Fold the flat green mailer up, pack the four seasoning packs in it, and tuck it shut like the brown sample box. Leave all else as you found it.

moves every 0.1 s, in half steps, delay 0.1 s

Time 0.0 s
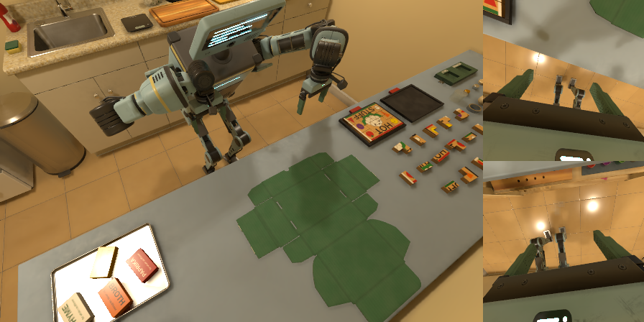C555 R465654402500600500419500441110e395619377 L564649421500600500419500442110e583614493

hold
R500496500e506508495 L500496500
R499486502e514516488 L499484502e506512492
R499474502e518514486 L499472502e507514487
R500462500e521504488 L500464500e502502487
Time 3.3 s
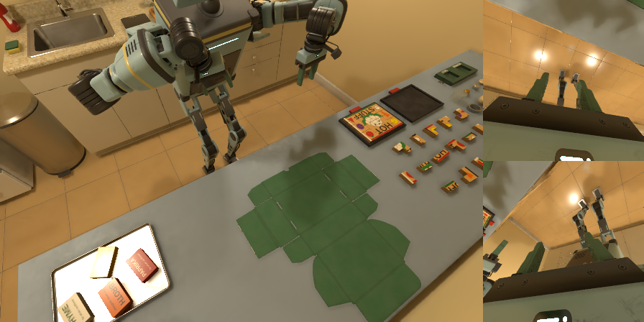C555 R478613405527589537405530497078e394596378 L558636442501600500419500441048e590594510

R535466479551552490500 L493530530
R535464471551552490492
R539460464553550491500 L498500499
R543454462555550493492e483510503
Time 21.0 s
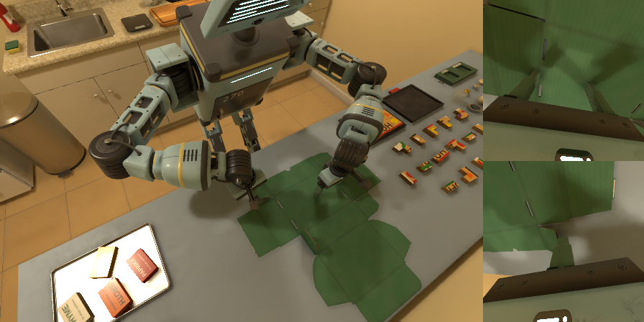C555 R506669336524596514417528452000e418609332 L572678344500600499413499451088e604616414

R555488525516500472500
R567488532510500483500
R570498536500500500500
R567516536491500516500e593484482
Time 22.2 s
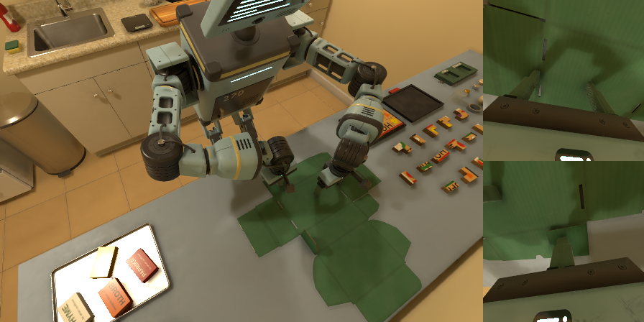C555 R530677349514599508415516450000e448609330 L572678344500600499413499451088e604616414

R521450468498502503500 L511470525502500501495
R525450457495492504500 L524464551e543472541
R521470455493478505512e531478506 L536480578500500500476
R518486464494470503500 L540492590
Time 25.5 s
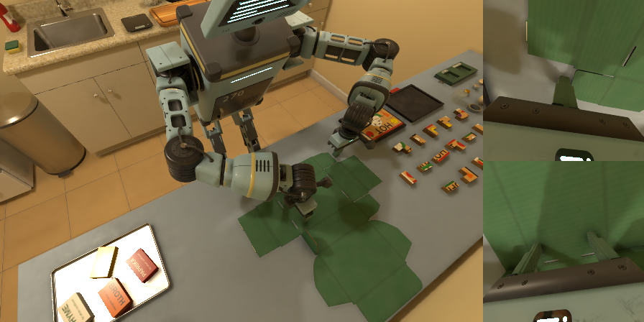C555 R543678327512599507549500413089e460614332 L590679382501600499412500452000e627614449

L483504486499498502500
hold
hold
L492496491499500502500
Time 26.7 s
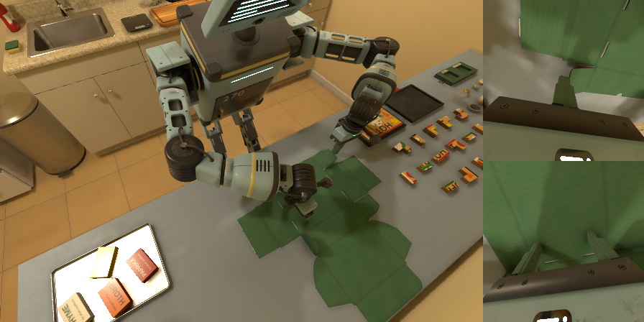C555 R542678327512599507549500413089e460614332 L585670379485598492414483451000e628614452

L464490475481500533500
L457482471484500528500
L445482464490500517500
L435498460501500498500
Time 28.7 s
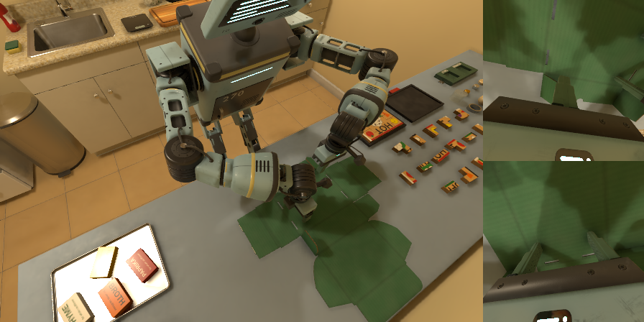C555 R542678326512599507549500413089e460614332 L568667355492600495414490450000e613609424

L594510464502500497500
L596512465502500497500
L593512466503500495500
L594512464503500495500
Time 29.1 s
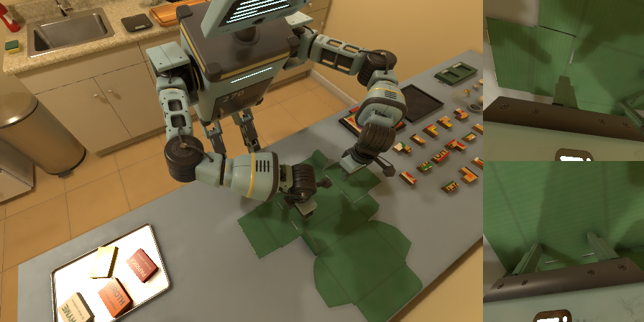C555 R542678326512599507549500413089e460614332 L587668347495600497414495450000e612610422

L592510465501500494500
L591512467
L575530470502500497500
L557546477502500497500
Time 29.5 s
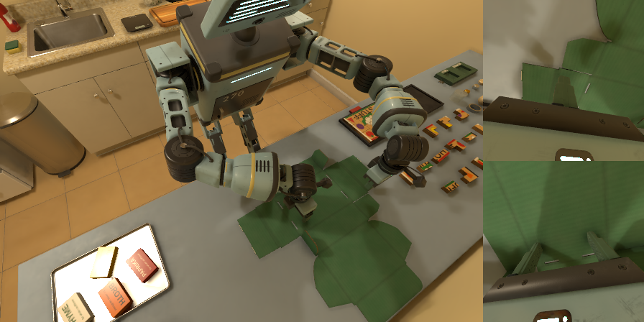C555 R542678326512599507549500413089e460614332 L607670340498600499413498450000e607613417

L531546486
L511536493
L502520497
L501508498
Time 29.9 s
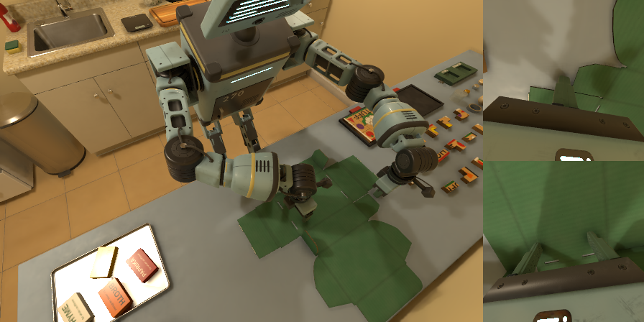C555 R542678326512599507549500413089e460614332 L615679337500600500413500450000e601618412

hold
hold
L494506494
L486504488500498500500
L480504482500498500500
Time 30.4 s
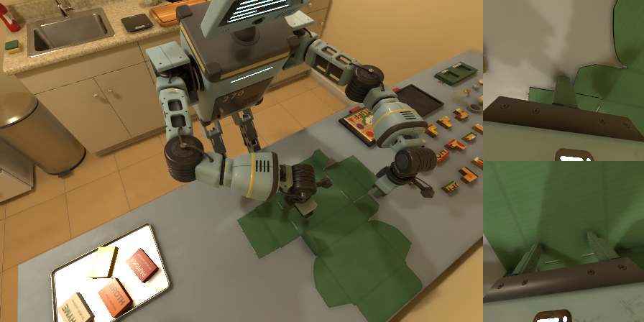C555 R542678326512599507549500413089e460614332 L615679337500600500413500450000e601618412

L481502485
L490502490
hold
hold
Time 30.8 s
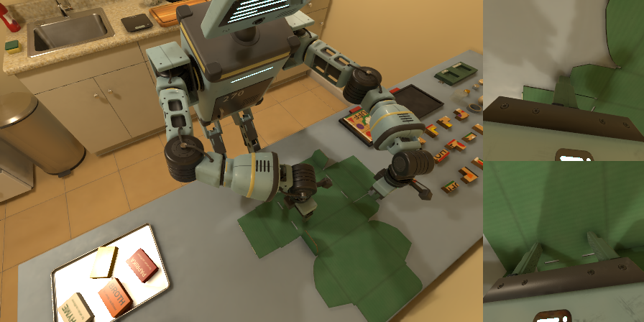C555 R542678326512599507549500413089e460614332 L613679335501600500414501449000e599618410

hold
L492494493e500488500
L491484492
L489476491498500503500
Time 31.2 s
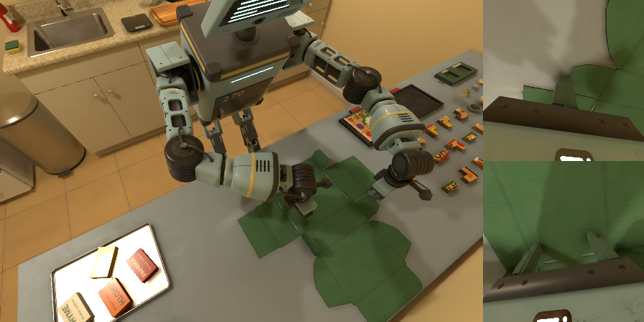C555 R542678326512599507549500413089e460614332 L613678335501600500414501449000e599617410

L484474491496500507500
L481474489491500516500
L476476486485500526500
L473480482481502533500
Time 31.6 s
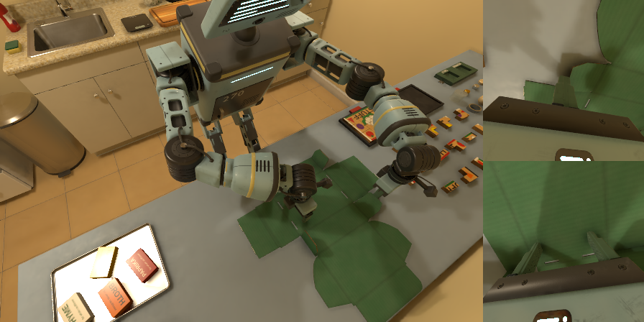C555 R542678326512599507549500413089e460614332 L612673334497600497414496449000e600614411

L470486480480502535500
L465490480480500535500
L460492477482502536500
L457484471484500528500
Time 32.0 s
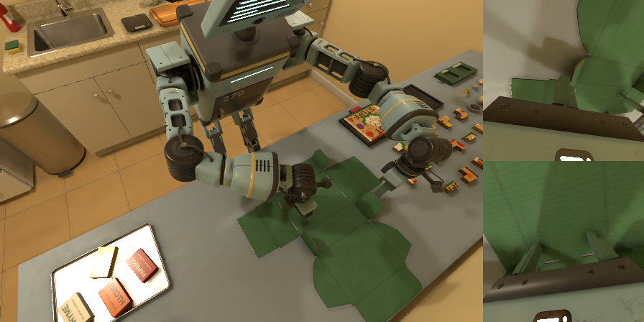C555 R542678326512599507548500412089e460614332 L606668331473595484418469452000e605616415

L443484463490500517500
L436498459501500498500
L436518459510500483500
L447534465515500474500
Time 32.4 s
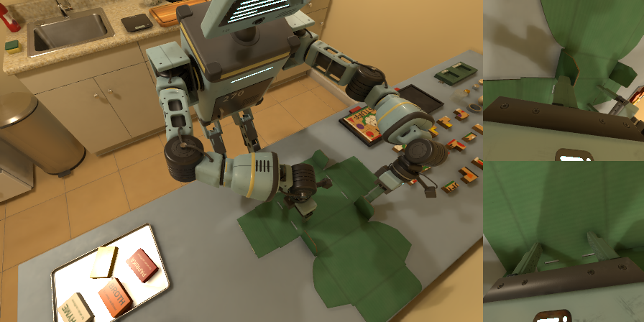C555 R542678326512599507548500412089e460614332 L595665324463590478422457454000e601618412

L462542474517500471500
L478542483515500474500
L485540489512500479500
L496526495507500488500
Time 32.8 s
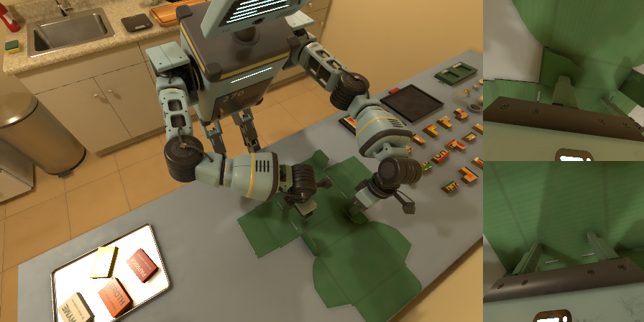C555 R542678326512599507548500412089e460614332 L585673318481598489416478451000e583617401

hold
L504504498
hold
hold
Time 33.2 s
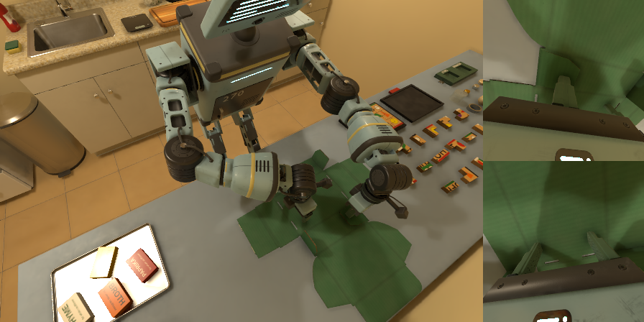C555 R542678326512599507548500412089e460614332 L584676318487599492415484450000e577618398

R500504507 L499486506
R498482511 L495468516501500498500e567476525
R494464518499500502500 L493458524502502497500e557466526
R476460542495500504500 L482464538506502494500
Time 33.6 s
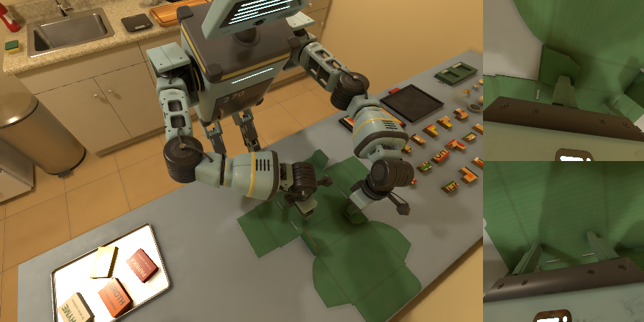C555 R542676328512599507549500413089e459613332 L584672320488599492415486450000e585616401

R458472566496500507487 L476476546508500491514
R450484579497500510500e471474495 L481492537506500490500
R450486582494500510481e480472498 L489502519505500491536
R450490582496500511500e487480499 L493508508506500494500
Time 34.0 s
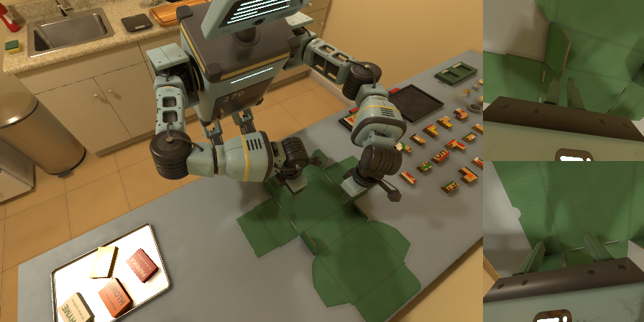C555 R533670342506600503549500413069e454607331 L580668328495600496414494450021e594611407

R452492583497500510489e493482500 L494514503505500496532
R451498585e493488500 L495530504503500495500
R451502580500502504500e491492499 L496536502503500495529
R446508561 L497538501
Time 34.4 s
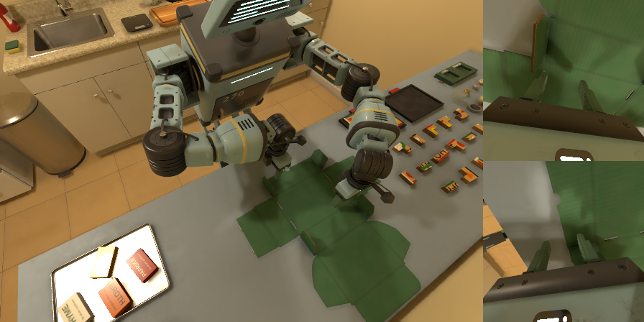C555 R522669360501600500548499413052e451603331 L579672329499600499414499450067e593612406

R443512534 L498538499
R450510503 L500534500
R461508480500498500497 L500528500
R475506479500498500497 L502524501
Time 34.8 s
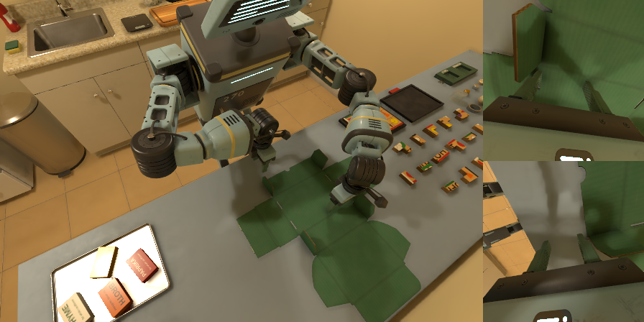C555 R511670366500600500548500412052e444604330 L578678329500600499414499450080e592615405

R491506488
R500504493
hold
hold
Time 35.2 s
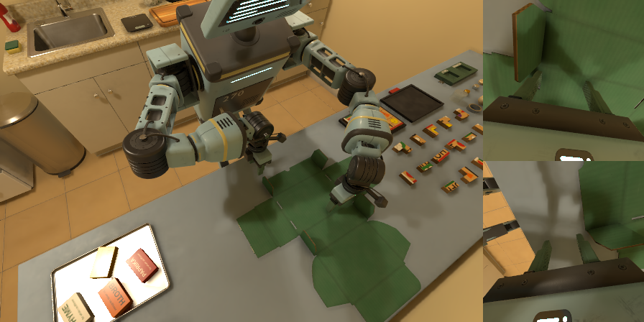C555 R508671364500600500549499413049e440604330 L578678329500600499414499450080e592616405

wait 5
R502502497
R503502495
hold
hold
hold
R506502485
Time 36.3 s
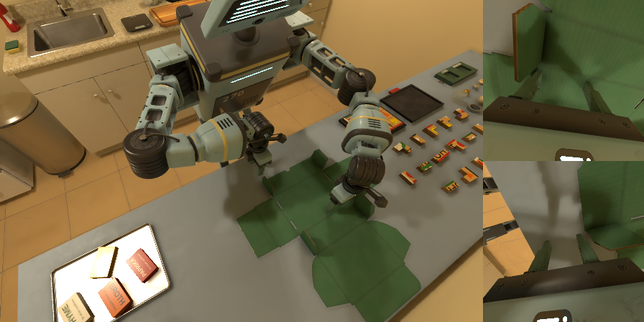C555 R509671363500600500549499413049e440605330 L578678329500600499414499450080e592616405

R510500471
R511490469
R513480473
R516472472497498498500e499478502
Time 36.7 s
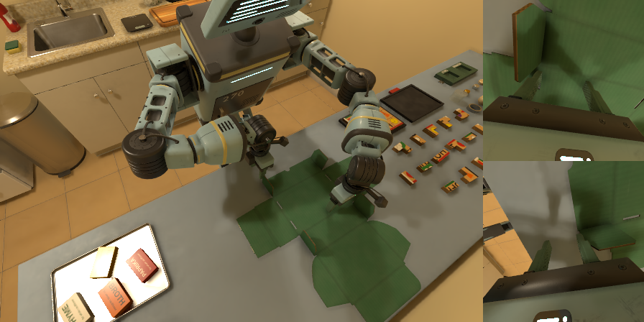C555 R510670359500600500549500413049e439605330 L578678329500600499414499450080e592616405

R520468465491498495500
R523468460486500492500
R526472455483500490500
R529480450481500489500
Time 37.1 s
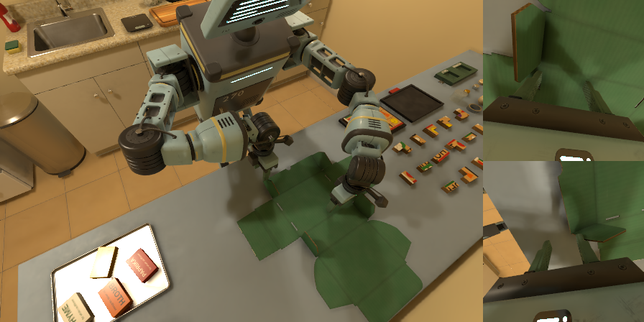C555 R513664353503600495549494413048e439600331 L578678329500600499414499448080e592616405

R530490448479500488500
R531500446477500487500
R530506448479500488500e506494501
R529506450484500491500e511498502
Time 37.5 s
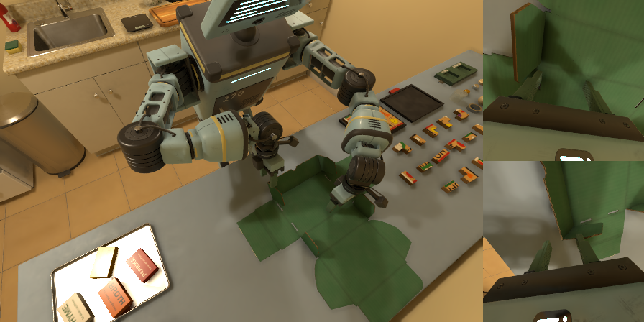C555 R519661343511597480548477415049e440599331 L578678329500600499414499448080e592616405

R532504452488500493500e512504500
R541504473491500495500
R549506496
R554512510507500504500
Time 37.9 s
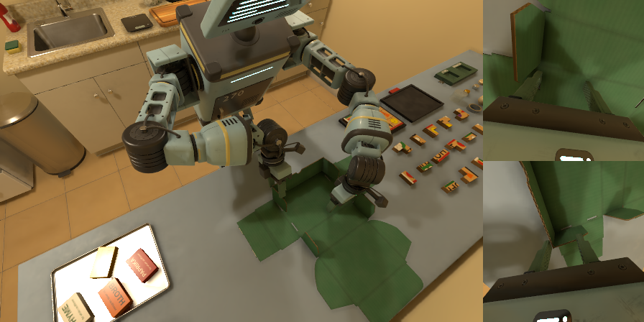C555 R526662335516594471546467418049e443599331 L578678329500600499414499448080e592616405

R556518516518500508505
R554528515527500513500
R549538512532502516508
R544548512532502516500
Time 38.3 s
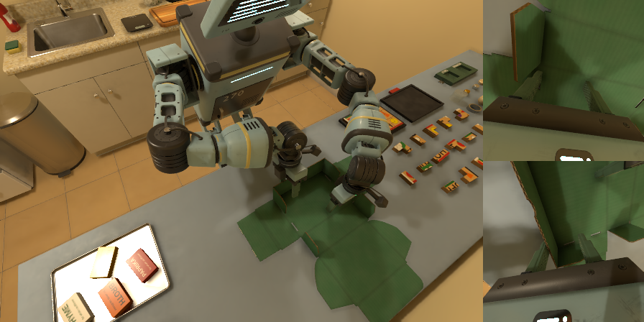C555 R536665338509598482549480415056e456602332 L578678329500600499414499449080e592616405

R536552509529500514507
R523548504520500509500e540532511
R510540499509500505500e519518507
R502538497503500502500
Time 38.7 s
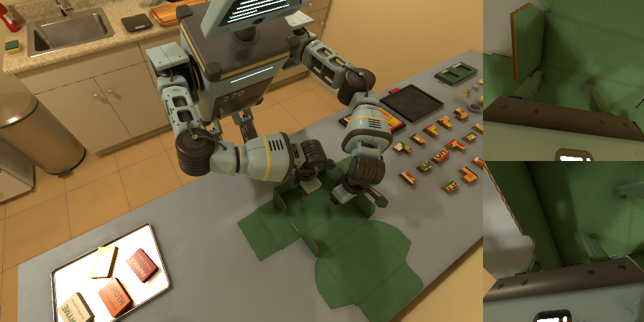C555 R544675340499600503549504413070e468610335 L579678329500600499414499449080e592616405

R501534498503500502500
R499528497
R499528497
hold
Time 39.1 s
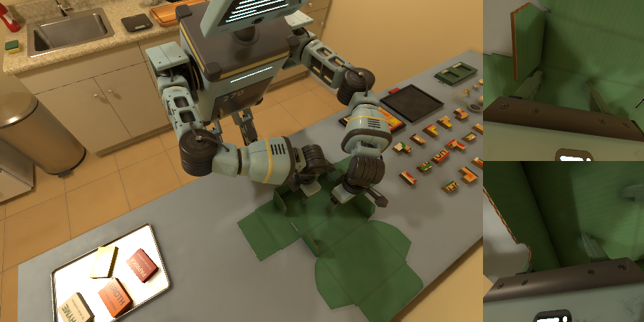C555 R544678340498600504549504413069e469612335 L578678329500600498414499449080e591616405

hold
L501488503
L501450503e505466503
L504412498500504500500e504446500
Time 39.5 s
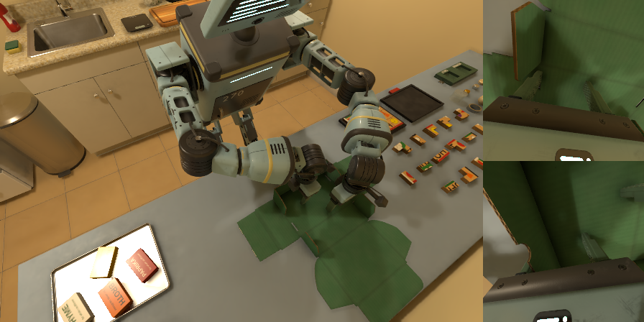C555 R544678340499600503549503413069e469612335 L578677330500600500414500449080e592616405

L503406495500508500500e499448502
L507434495502520501500
L514466492502530501500
L517486491502536501500
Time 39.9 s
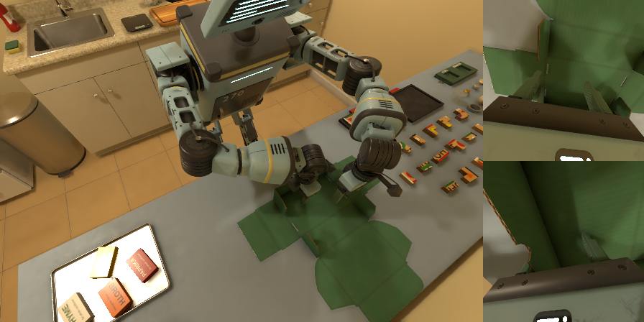C555 R544678340499600503549503413069e469612335 L579659330500600499410500456080e592606405

L517494491500536500503
L517500494500536500500
L517500494500536500500
L517502491500536500500
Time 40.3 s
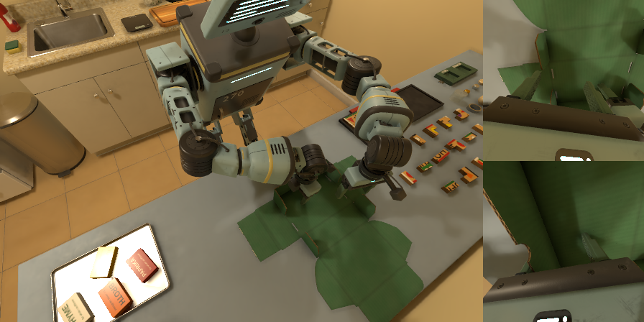C555 R544678340499600503549503413069e469612335 L582657329500600499402500482083e591605405

L515502490502536501500
L516502493503536499500
L516500493500536500503
L514502492500536500500
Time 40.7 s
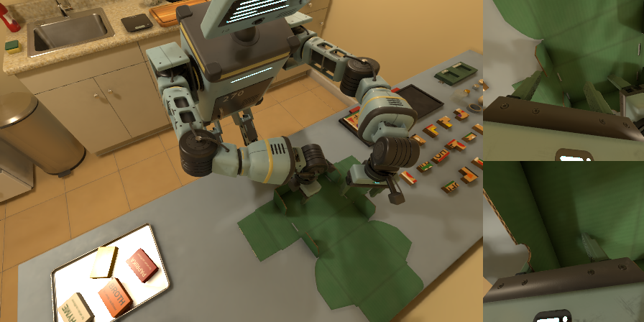C555 R544678340499600503549503413069e469612335 L585656328500600500400500510083e590606404

L516502493500536500500
L514502492500536500500e493494496
L517502491500536500500
L516500493500536500500
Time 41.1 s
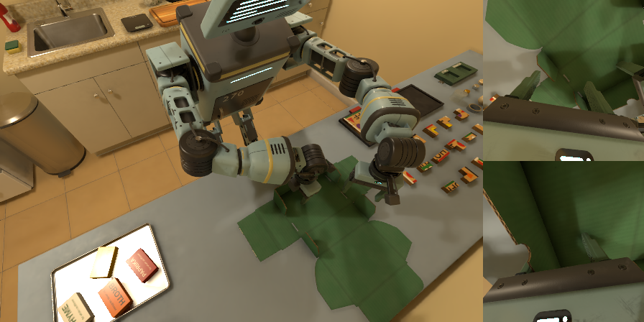C555 R544678340499600503549503413069e469612335 L588656327500600500407500537086e589605404

L516502493502536501500
L517502491500536500503
L514502492500536500500
L516502493501536498500
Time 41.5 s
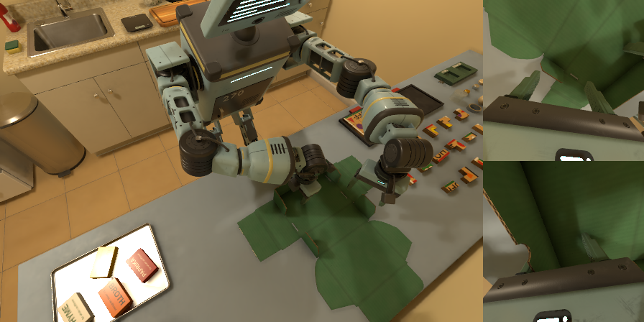C555 R544678340499600503549503413069e469612335 L591655326500600499421500561089e587605402

L516504493501536498500
L517508491502536501500
L517516491502534501503
L511538493500524500500
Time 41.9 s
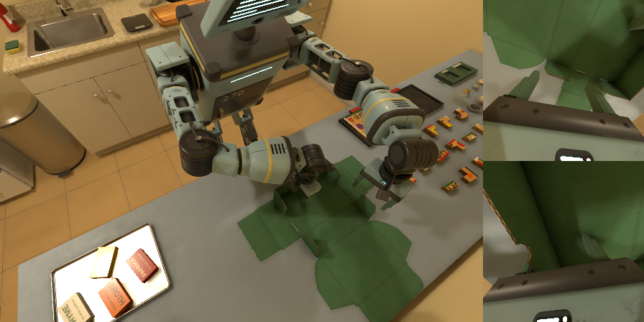C555 R544678340499600503549503413069e469612335 L594655325500600500440500580089e583606401

L507556495500512500500
L505562499500506500500
L502556497
L502538497
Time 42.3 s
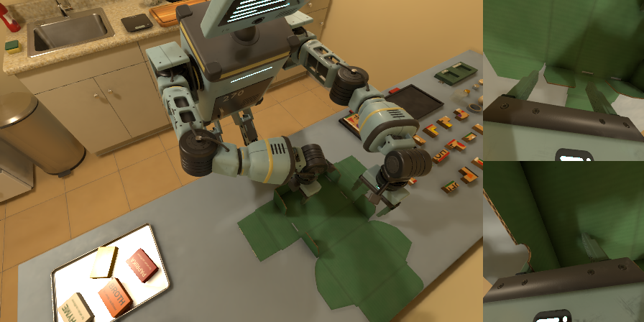C555 R544678340499600503549503413069e469612335 L595665324500600500451500587092e583611400

L502520497
L502508497
hold
hold
